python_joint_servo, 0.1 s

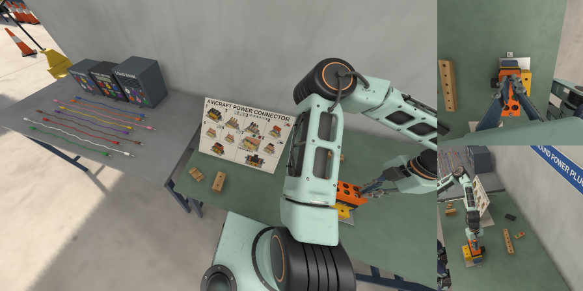R joints -13 63 -85 113 66 76 160, 344 -305 154, -1 0 -100, -97 -25 1, 8. Torso joints 412. Base. Camera -11 159 699, 55 20 -81, 33 -94 0
arm.servo_j([-0.227, 1.101, -1.487, 1.973, 1.150, 1.320, 2.787])
arm.gripper.move(0.008)
torso.move(0.412)
base.move(0.000, 0.000, 0.000)

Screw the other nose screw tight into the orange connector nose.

arm.servo_j([-0.224, 1.098, -1.488, 1.970, 1.150, 1.324, 2.785])
arm.gripper.move(0.000)
